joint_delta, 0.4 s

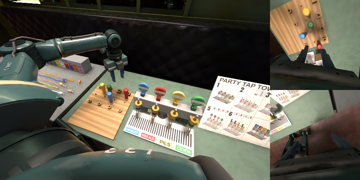R joints 9 111 12 121 -61 97 -147, 309 -368 384, 0 0 -100, 0 -100 0, 110. L joints 83 67 -84 98 87 -90 101, 455 373 205, 0 0 -100, 94 -34 0, 44. Torso joints 434. Base. Head 32 45. Camera 99 43 585, 60 37 -71, 52 -85 0

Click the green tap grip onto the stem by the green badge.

R500501501500500500500500 L443554492433490570243500 B500500500 E500500
